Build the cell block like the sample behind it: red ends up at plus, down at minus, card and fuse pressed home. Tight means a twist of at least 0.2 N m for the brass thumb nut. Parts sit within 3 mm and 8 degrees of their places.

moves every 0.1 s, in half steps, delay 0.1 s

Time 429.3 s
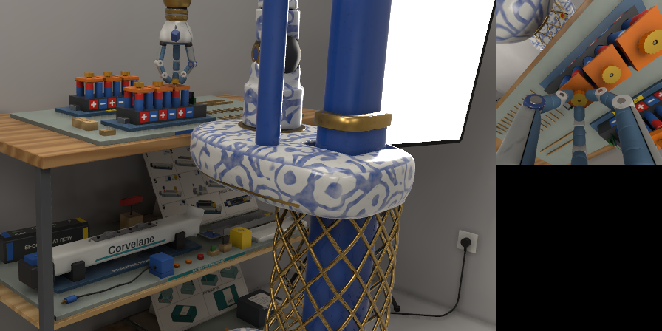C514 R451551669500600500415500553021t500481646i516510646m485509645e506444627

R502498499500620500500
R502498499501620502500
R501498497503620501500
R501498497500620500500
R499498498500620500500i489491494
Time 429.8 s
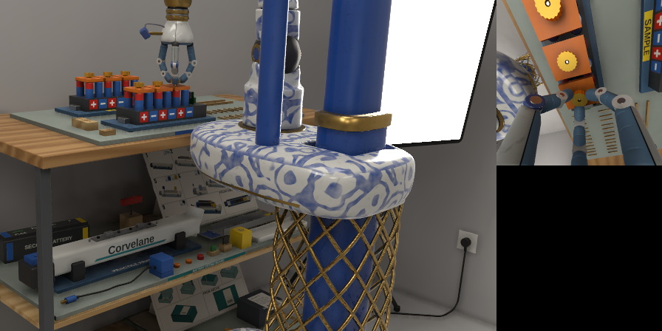C514 R451551669500600500509500600021t500482646i516510646m485509645e506444626

R499498498500620500500
R499498498500622500500
R499498498500622500500
R499498498502620499500
R499498498502620499500
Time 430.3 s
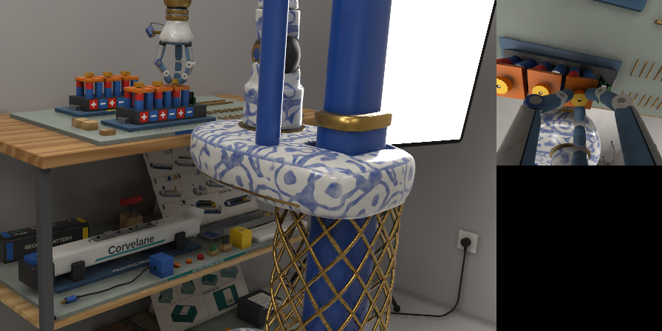C514 R451551668500600499589500546021t500482646i517509646m485509645e506444627

R499498498501612502500
R500498500501572502500i487493493m507494496
hold
Rt500508496i489494494m505495497
Rt500507497i492494496m503496499
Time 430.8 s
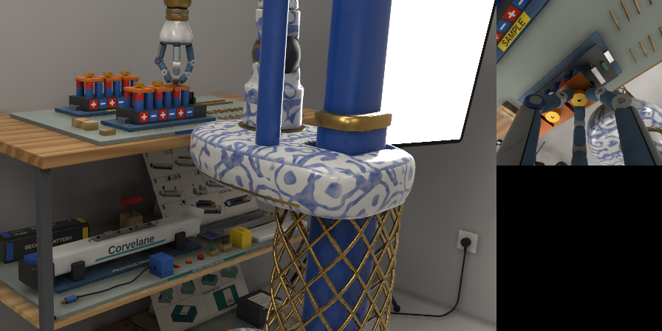C514 R451551668499600500593501462021t500481646i517510646m485509645e506444626

R500498500500492500500t500505498i494496497m502497499
R500498500499454498500t500502499i498499499m501499499
R501498502499412498500t500499500i500501500m500500499
R501498502500390500500i501500500m500501500
R502498499500386500500t500498500i502500500m500501500
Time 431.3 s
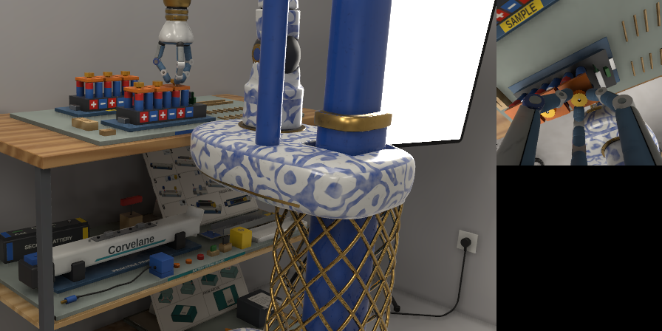C514 R451551669500600500600500494023t500480647i517511646m483509646e506444627

R500500500500386500500t500498500i503501500m499502500
R500500500500386500500t500497500i503501500m498502500
R500500500500386500500i502501500
R500500500499386498500m498501500
R500500500499386498500m498501500
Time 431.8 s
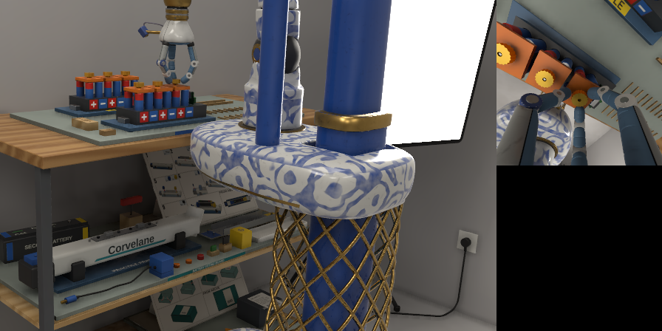C514 R451551668500600500563500578029t500477647i520512646m482511646e506444626

R500500500498386501500
R500500500498386501500
R501500502500386500500m499500501
R501500502500386500500
R500498500499386498500
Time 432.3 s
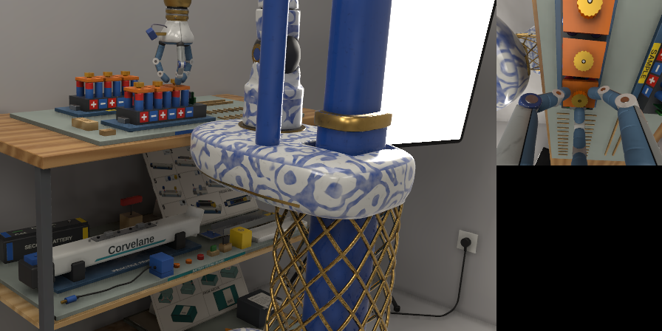C514 R451551669499600500454500589032t500476647i521512647m480512646e506444626

R500498500499386498500i501500500
R500500500500386500500
R500500500500386500500
R500500500500386500500
R500500500499386498500
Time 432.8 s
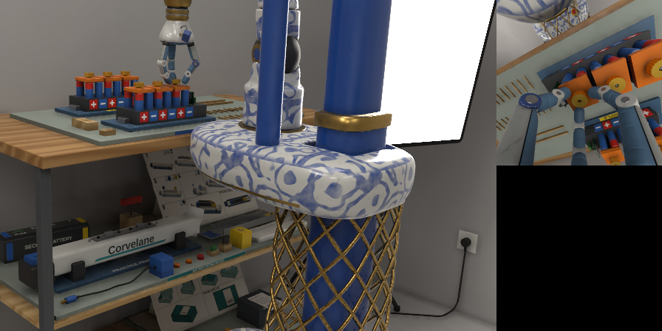C514 R451551669500600500400500504033t500476647i521512647m479512647e506444626

R500500500499386498500
R500498500500386500500
R500500500500386500500
R502500499500386500500
R500500500500386500500
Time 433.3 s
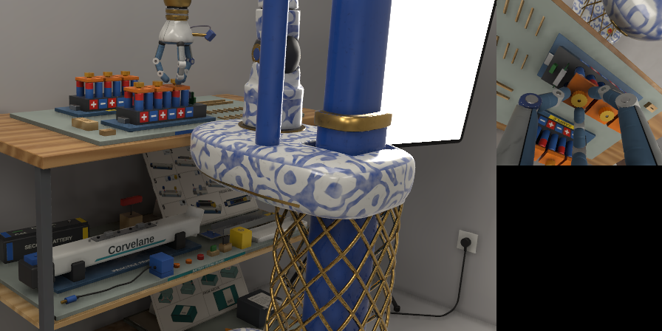C514 R451551669500600500447500415033t500476647i521512647m479512647e506444627

R500498500500386500500
R500500500500386500500t500503500i498499500m503498500
R500500500500386500500t500505500i496498500m505497500
R500500500500394500500t500505500i496498500m505497500
R500498500500434500500t500505500i496498500m505497500
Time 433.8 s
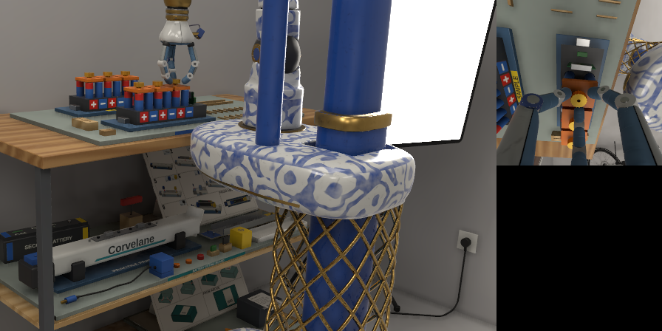C514 R451551669500600500538500408030t500478647i521512647m480511647e506444627

R500500500500482500500t500500499i496498500m501499500
R502500499500542500500t500504498i497498498m505498497
R502500499500590500500t500508497i493496496m510495495
R500500500500612500500t500511496i490495495m513493494
R500498500500614500500t500511495i489495495m513491493
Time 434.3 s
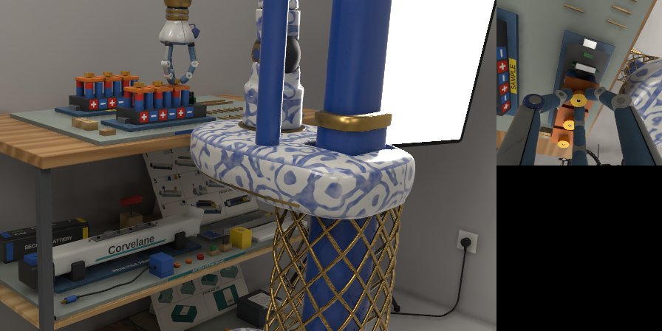C514 R451551669499600500545500411022t500481647i517509646m484510647e506444626

R502498499500614500500m512491493
R502498499500614500500
R502498499500614500500
R500498500500614500500
R500498500500614500500
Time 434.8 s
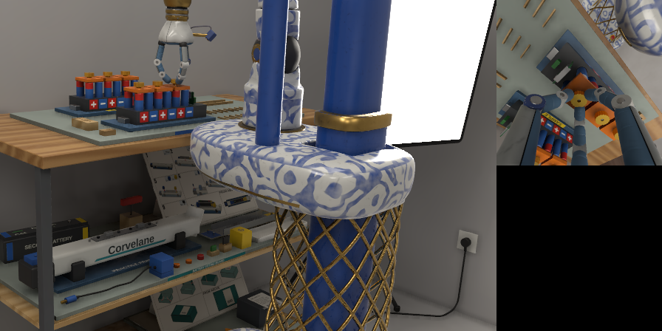C514 R451551669500600500445500417021t500482646i516509646m484510647e506444626

R502498499500616500500
R502498499500614500500
R502498499500614500500t500509496m512490493
R500498500500614500500
R500498500500614500500
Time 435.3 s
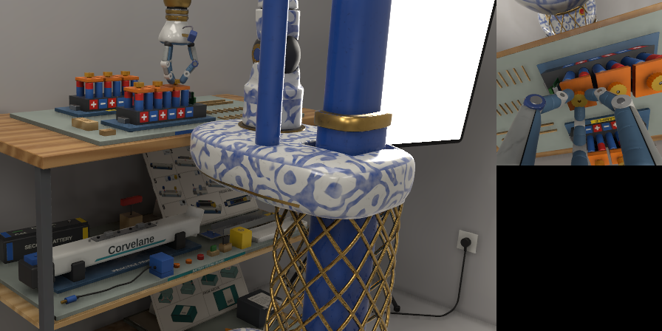C514 R451551669500600500400500507021t500482646i516509646m484510647e506444626

R502498499500614500500
R502498499500614500500
R502498499500614500500
R502498499501614502500
R502498499503614501500
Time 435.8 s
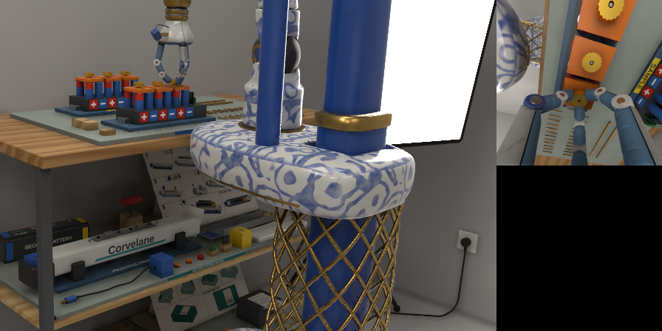C514 R451551669500600500456500590021t500482646i516509646m484510647e506444627

R502498499500616500500
R500498500500614500500i488495494m511489493
R500498500500614500500
R502498499500614500500
R502498499500614500500
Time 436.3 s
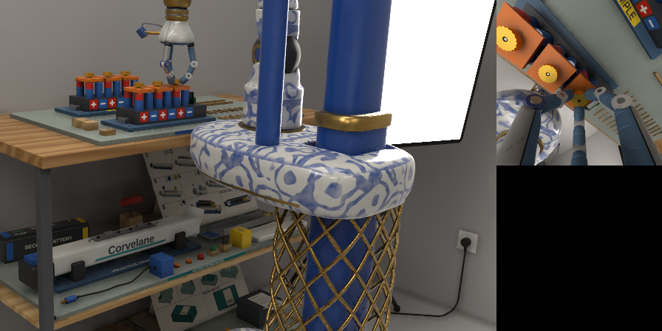C514 R451551669500600500557500582021t500482646i516509646m484509647e506444626

R501498497502614499500
R499498498502616499500
R500498500501614502500
R500498500501606502500
R500498500500568500500
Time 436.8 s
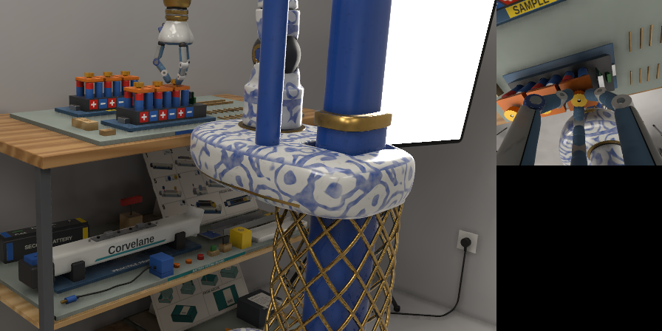C514 R451551669500600500600500491021t500481646i516509646m484509647e506444626

hold
R500498500500504500500t500508497i491497496m510492494
Rt500507497i493498497m508493495
R500498500500492500500t500505498i495498498m506494497
R500498500500452500500t500502499i498499499m502498499
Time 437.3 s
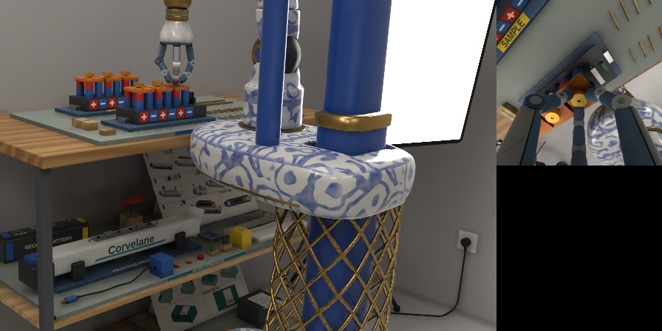C514 R451551669500600500592500462021t500481647i516509646m484509647e506444626

R500498500500410500500t500499500i501500500m500501500
R499498498500390500500t500499500m500501500
R499500498500388500500t500498500i502500500m499501500
R502500499500386500500t500498500i502500500m498501500
R500500500500384500500t500497500i503501500m497502500
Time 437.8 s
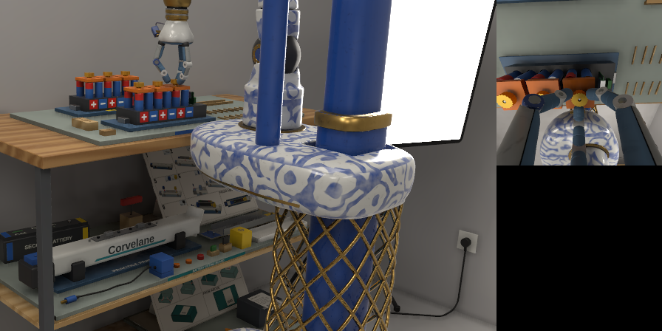C514 R451551668500600500597500525025t500480647i518511646m482509647e506444626

R500500500500386500500
R500500500499386498500m498502500
R501498502499386498500t500499500
R500498500500386500500
R500500500500386500500
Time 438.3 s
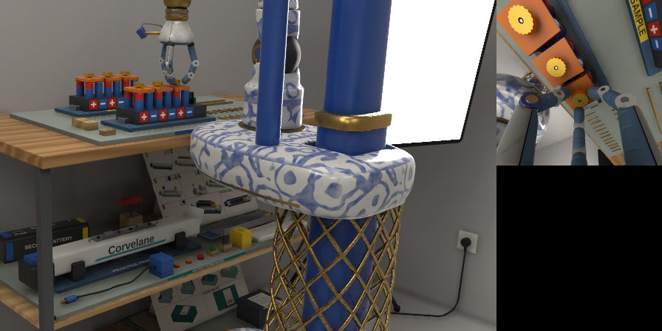C514 R451551669500600500516500599032t500476647i521512646m479512647e506444626

R500500500500386500500
R500500500499384498500
R500500500499386498500
R500500500499386498500
R500500500498386501500
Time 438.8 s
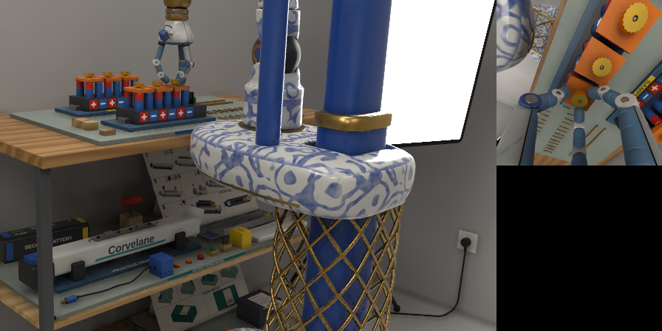C514 R451551668500600500422500562032t500476647i521512646m479512647e506444626

R500500500498386501500
R501498502500386500500
R500498500500386500500
R500500500500386500500
R500500500499384498500
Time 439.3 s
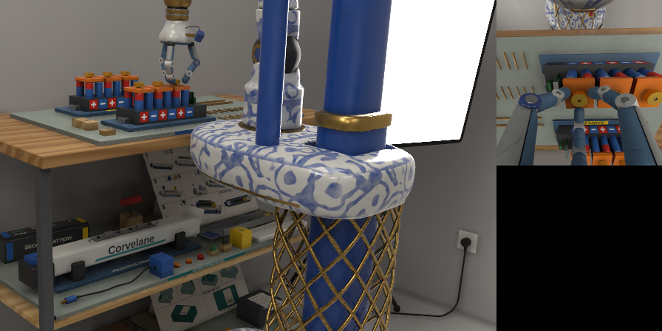C514 R451551669499600500407499463032t500476647i521512646m479512647e506444626

R500500500499386498500
R500500500500386500500
R502500499500386500500
R500500500500386500500
R500500500500390500500t500503500i498499500m504498499
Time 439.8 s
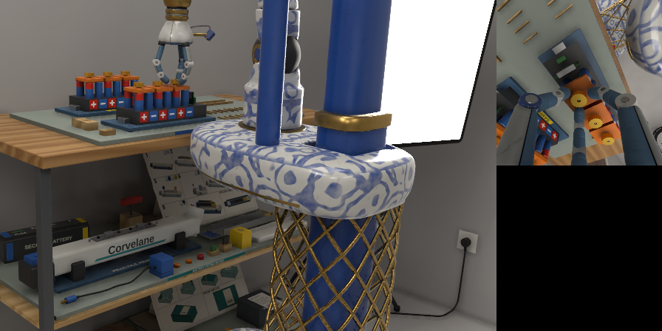C514 R451551669500600500476500403032t500476647i521512646m479512647e506444626

R500498500500418500500t500505500i496498500m506497499
R500498500500448500500t500505500i496498500
R500500500500462500500t500505500i496498500m504497500
R500500500500464500500t500501500i499500500m501499500
R502500499500464500500t500504498i496497498m505498498
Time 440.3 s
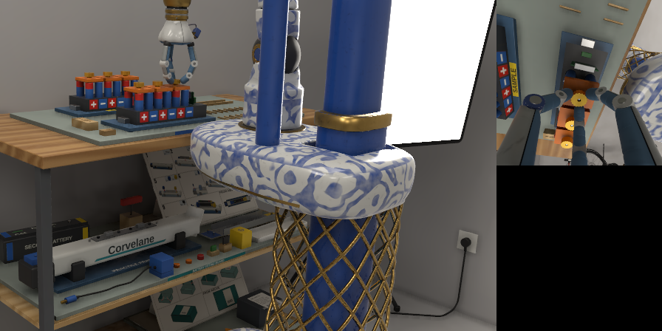C514 R451551669500600500552500415023t500480647i517510647m483509647e506444626

R500500500500466500500t500508496i492494495m510496495
R500500500500476500500t500510496i490493495m512495494
Rt500509496
R502498499500526500500t500506497i493495497m509496496
R502498499500574500500
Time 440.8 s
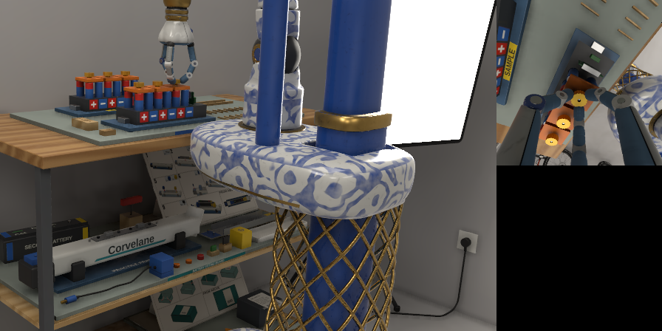C514 R451551669500600500571500430021t500481647i516509646m484509646e506444626

R500500500500604500500i493496497
R500500500500612500500t500508497i491497496
R502498499500614500500t500509496i490496495m510495495
R502498499502614499500t500510496i489495495m512494494
R502500499502614499500
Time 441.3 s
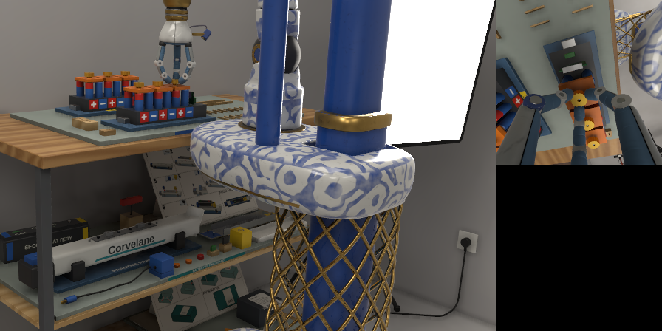C514 R451551669500600500492500400021t500481646i516509646m484509646e506444626

R502500499501614502500i489495495
R502498499501616502500m512493494
R502498499500614500500
R502498499500614500500
R502498499500616500500
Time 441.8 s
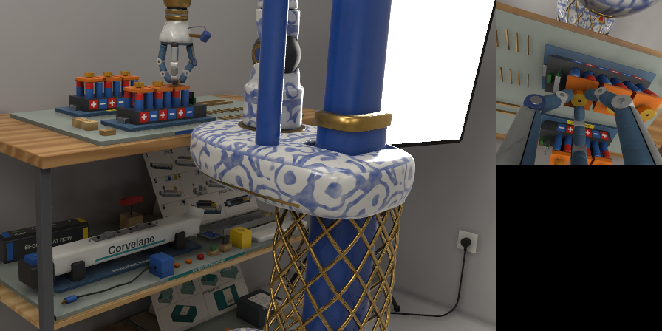C514 R451551669500600500410500457021t500482646i516509646m484509646e506444626

R499500498500614500500
R499500498500614500500
R502498499501614502500
R500498500501614502500
R500498500500616500500
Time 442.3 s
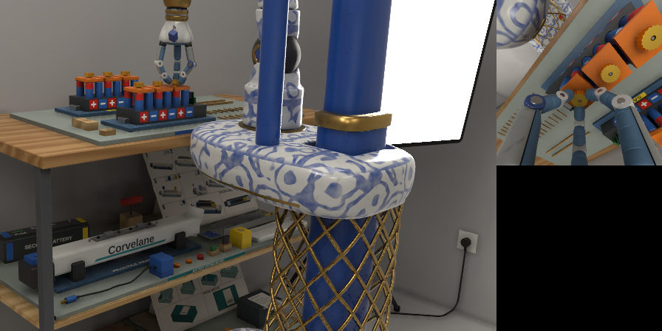C514 R451551669500600500418500557021t500482646i516509646m484510646e506444626

R500500500500614500500
R500500500500614500500
R500498500501614502500
R500498500500614500500
R500498500500614500500
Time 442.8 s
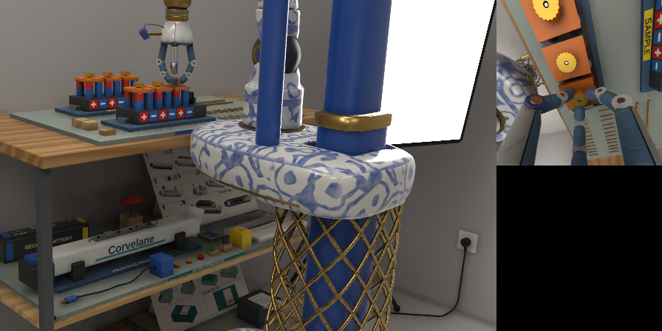C514 R451551669500600500499500600021t500482646i516509646m485510646e506444626

R500500500500614500500t500508496i488495494m512493493
R500498500503614501500
R500498500502616499500
R500498500500614500500
R500498500500614500500
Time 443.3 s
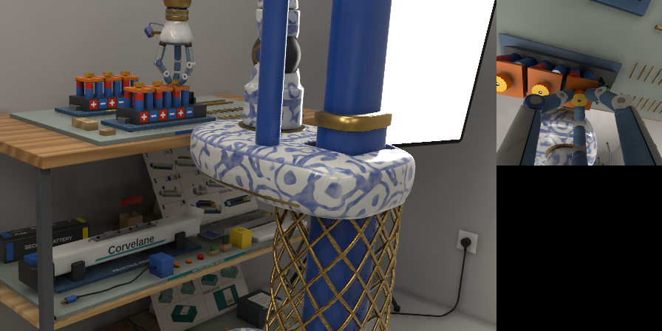C514 R451551669500600500591500541021t500482646i517509646m485509646e505444626

R500498500501614502500
R500498500500586500500
R502498499500540500500
Rt500507497i489497495m510494495
Rt500506498i491498497m508495496
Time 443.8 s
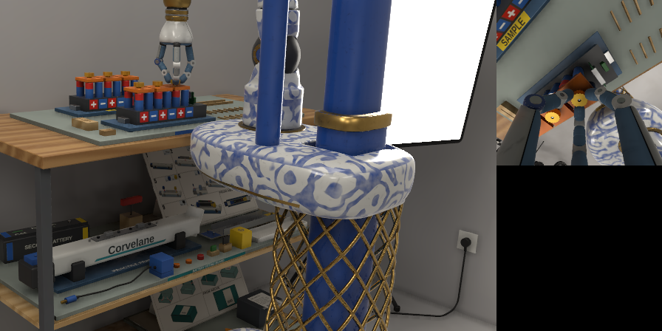C514 R451551669500600500593500462021t500482646i516509646m485509646e505444626

Rt500506498i492498497
R500498500500470500500t500503499i496499499m504498499
R500498500500422500500t500500499i500499500m501500500
R500498500500390500500t500499500i501500500m500501500
R500500500500382500500t500499499i502500499m499501499
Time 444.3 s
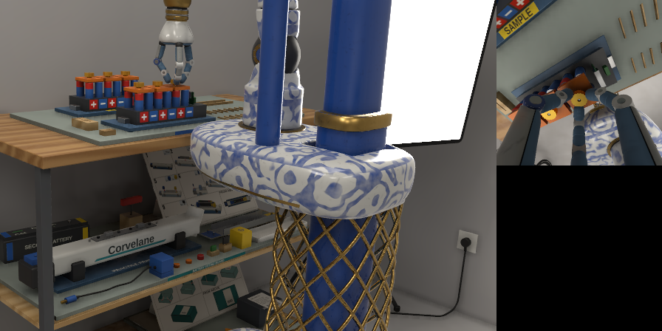C514 R451551669500600500599500487023t500480647i517510647m483509647e506444626

R500500500500382500500t500498500i502500499m498501499
R500500500499380498500t500497500i503501500m497502500
R500500500499380498500i502501500m498502500
R500500500500380500500m498502500
R500500500500380500500t500499500i501501500
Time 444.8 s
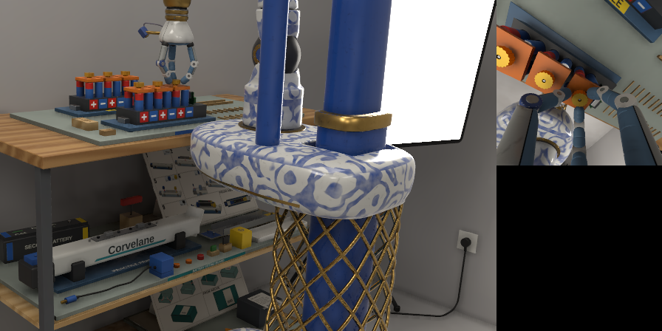C514 R451551668500600500556500583029t500477646i520511646m481511646e505444626

R500498500500380500500
R501500502499380498500t500499500m499500500
R501500502499382498500
R500500500497382499500
R500500500498382501500
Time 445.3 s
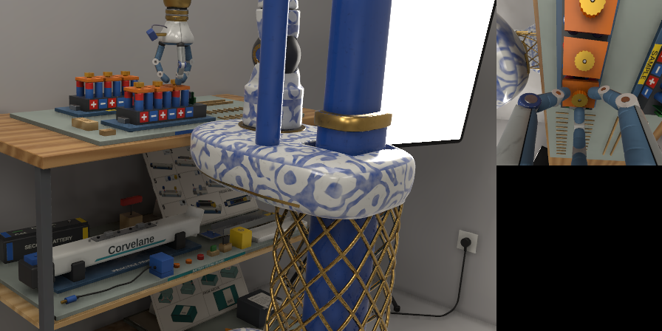C514 R451551669500600501462500592032t500476646i521512646m480512646e506444626

R500500500500380500500
R500498500500380500500
R500498500499380498500
R500500500499380498500
R500500500500380500500
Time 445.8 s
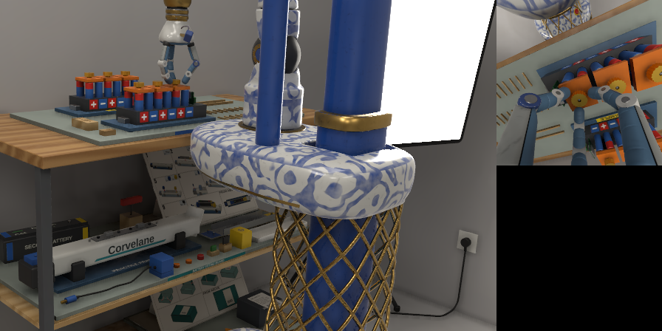C514 R451551669500600500400500497032t500476646i521512646m479512646e506444626

R502500499500382500500
R502500499500380500500
R500500500500380500500
R498500501500380500500
R500498500499380498500
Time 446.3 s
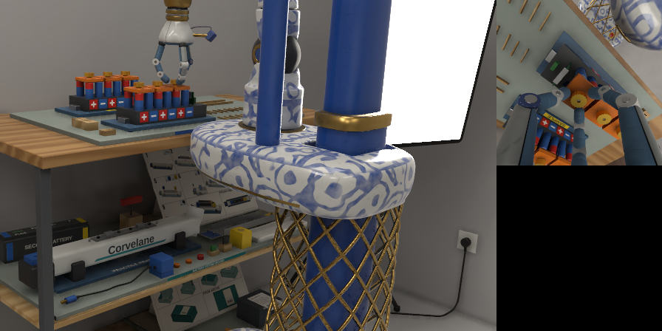C514 R451551668500600500448500415032t500476646i521512646m479512646e506444626

R500498500499382498500t500505500i497498500m503498500
R500500500500382500500
R500500500500410500500t500505500i497498500m503498500
R500500500500458500500i496498500m503498500
R500500500500520500500t500499500m503498501
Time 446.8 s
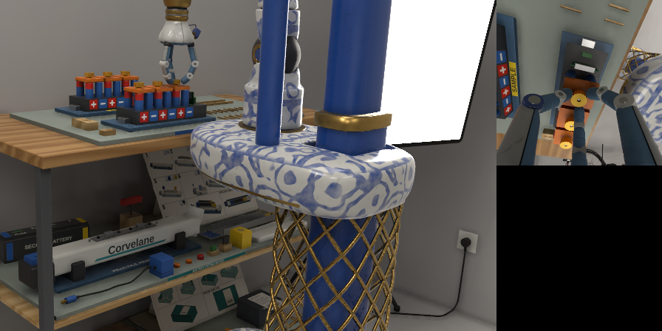C514 R451551669500600500555500416026t500480647i518510646m482510646e506444626

R502500499500578500500t500499500i499500501m504498501
R502500499500610500500t500504499i497499499m503499499
R500500500501620502500t500509497i492496496m507496495
R500500500501620502500t500512495i488493493m511492492
R500500500500620500500
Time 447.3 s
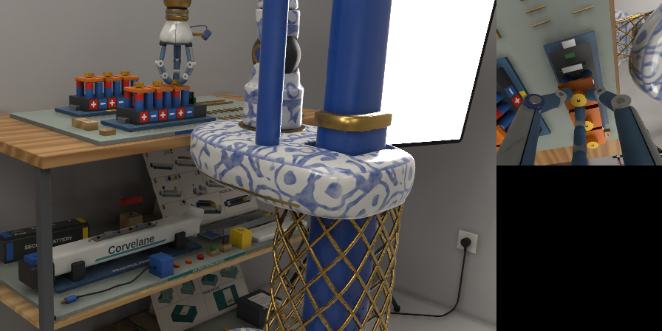C514 R451551668500600500493500400022t500480647i516509646m484511647e506444626

R500498500500620500500i490494495m510491494
R500498500500620500500
R500498500500620500500i490495495
R500498500500620500500
R502498499500620500500
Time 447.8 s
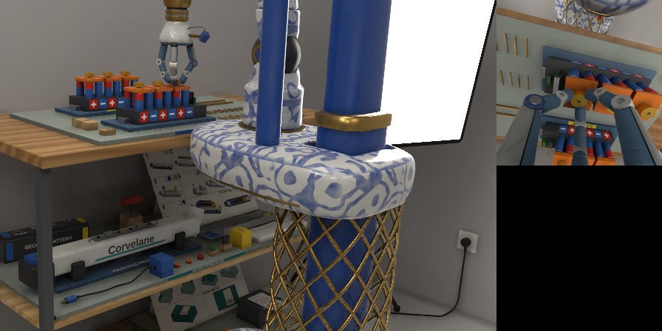C514 R451551668500600500408500461021t500481646i515509646m485511646e505444626

R502498499500620500500
R502498499501618502500
R502498499501620502500
R502498499500620500500
R502498499500620500500
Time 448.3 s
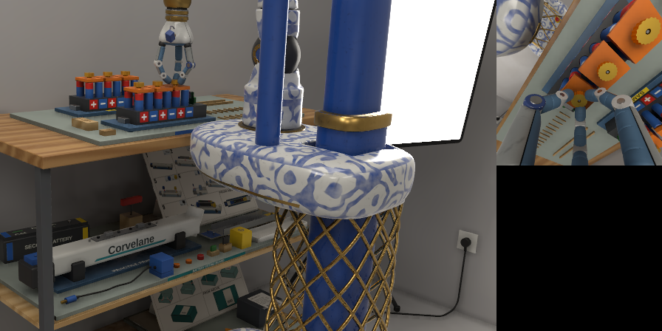C514 R451551669499600500424500565021t500482646i515510646m485511646e506444626

R502498499500618500500i489494494m509490494
R502498499500618500500
R502498499500620500500
R502498499502620499500
R502498499502620499500
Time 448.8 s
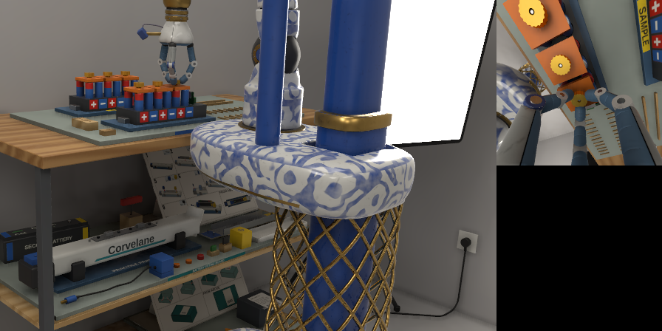C514 R451551669500600500523500597021t500482646i515510646m485511646e505445626

R502498499501618502500
R502498499501618502500
R501498497500620500500
R501498497500620500500
R502498499500618500500
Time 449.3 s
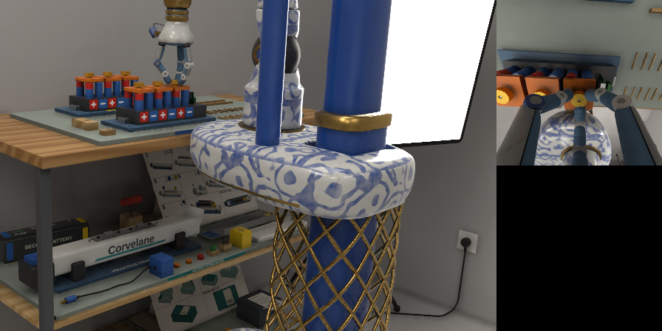C514 R451551669500600500594500534021t500481646i515510646m485510646e505444626

R501498497500590500500
R499498498500542500500i489495495m509492495
hold
hold
R500498500500454500500t500507497i492496497m506494497
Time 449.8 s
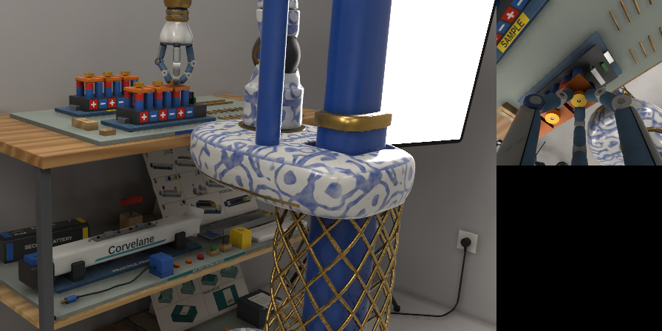C514 R451551669500600500592500462021t500481646i515510646m484510646e505444626

R500498500500406500500t500502499i498499499m502498499
R499498498500388500500t500499500i501500500m500501500
R499498498499386498500t500499500i502500500m500501500
R500498500499386498500t500498500i502500500m499501500
R500500500500386500500t500497500i502500500m498502500
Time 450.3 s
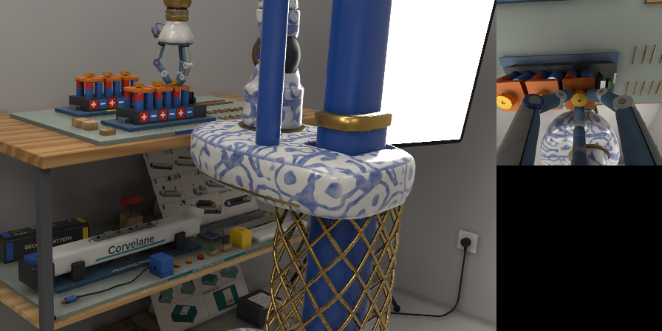C514 R451551668500600500594500535024t500480647i517512646m483510646e505444626

R502500499500386500500i502500499m497502499
R502500499500386500500m498501500
R500500500500386500500
R500498500500386500500t500499500i501500500
R500498500499386498500i501500501m499500500
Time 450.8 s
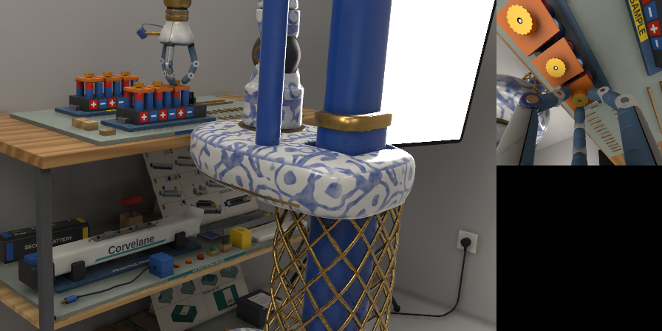C514 R451551668500600500527500596030t500477647i519512645m480512646e506444626

R500500500499388498500t500499500i502500501
R499500503497388499500
R500500500498386501500
R500500500500386500500
R500500500500386500500
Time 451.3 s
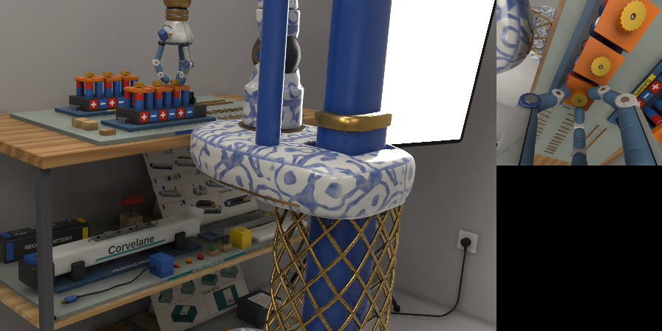C514 R451551669500600500423500563032t500476647i521512646m479512646e505444626

R500500500499388498500
R500500500499386498500m499500500
R500498500500386500500
R500498500500388500500
R500500500500388500500
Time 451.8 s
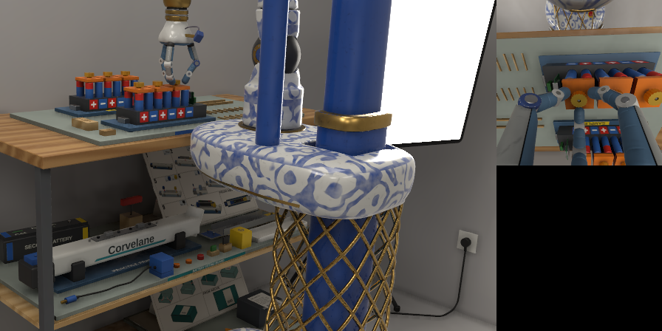C514 R451551668500600500403500474032t500476647i521512646m479512646e505444626

R500500500500386500500
R500500500500386500500
R500500500500386500500t500503500i498499500m502499500
R500500500499386498500t500505500i496498500m504498500
R500500500499394498500t500505500
